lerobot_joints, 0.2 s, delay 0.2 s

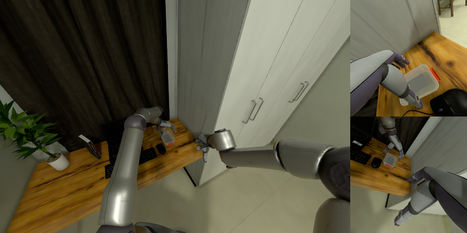R joints -30 38 119 -109 13 97, 492 80 240, 0 0 -100, 83 56 0, 106, tips 16 -12 136, 28 115 137, 5 116 138, -18 116 134. L joints 19 58 55 18 42 -71, 651 393 88, -1 0 -100, -81 58 1, 106, tips 17 12 136, 28 -115 137, 5 -116 138, -18 -116 134. Camera 49 37 803, 72 34 -61, 43 -90 0
{"right_j1.pos": -29.9, "right_j2.pos": 37.6, "right_j3.pos": 119.2, "right_j4.pos": -109.4, "right_j5.pos": 12.9, "right_j6.pos": 97.2, "right_grip.pos": 100, "right_thumb_x.pos": 16.4, "right_thumb_y.pos": -12.2, "right_thumb_z.pos": 135.7, "right_index_x.pos": 28.4, "right_index_y.pos": 114.7, "right_index_z.pos": 137.3, "right_middle_x.pos": 5.5, "right_middle_y.pos": 115.8, "right_middle_z.pos": 137.9, "right_ring_x.pos": -17.6, "right_ring_y.pos": 115.8, "right_ring_z.pos": 133.9, "left_j1.pos": 19.2, "left_j2.pos": 57.9, "left_j3.pos": 55.2, "left_j4.pos": 18.4, "left_j5.pos": 41.7, "left_j6.pos": -71.1, "left_grip.pos": 100, "left_thumb_x.pos": 16.6, "left_thumb_y.pos": 12.0, "left_thumb_z.pos": 135.8, "left_index_x.pos": 28.4, "left_index_y.pos": -114.8, "left_index_z.pos": 137.0, "left_middle_x.pos": 5.5, "left_middle_y.pos": -116.0, "left_middle_z.pos": 137.8, "left_ring_x.pos": -17.6, "left_ring_y.pos": -116.0, "left_ring_z.pos": 133.8}

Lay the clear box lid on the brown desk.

{"right_j1.pos": -29.9, "right_j2.pos": 37.6, "right_j3.pos": 119.2, "right_j4.pos": -109.4, "right_j5.pos": 12.9, "right_j6.pos": 97.2, "right_grip.pos": 100, "right_thumb_x.pos": 16.4, "right_thumb_y.pos": -12.1, "right_thumb_z.pos": 135.7, "right_index_x.pos": 28.4, "right_index_y.pos": 114.7, "right_index_z.pos": 137.3, "right_middle_x.pos": 5.5, "right_middle_y.pos": 115.7, "right_middle_z.pos": 137.9, "right_ring_x.pos": -17.6, "right_ring_y.pos": 115.8, "right_ring_z.pos": 133.9, "left_j1.pos": 20.2, "left_j2.pos": 61.5, "left_j3.pos": 50.2, "left_j4.pos": 18.9, "left_j5.pos": 44.1, "left_j6.pos": -73.2, "left_grip.pos": 100, "left_thumb_x.pos": 16.7, "left_thumb_y.pos": 12.1, "left_thumb_z.pos": 135.8, "left_index_x.pos": 28.4, "left_index_y.pos": -115.6, "left_index_z.pos": 137.4, "left_middle_x.pos": 5.5, "left_middle_y.pos": -115.8, "left_middle_z.pos": 137.8, "left_ring_x.pos": -17.6, "left_ring_y.pos": -116.0, "left_ring_z.pos": 133.8}
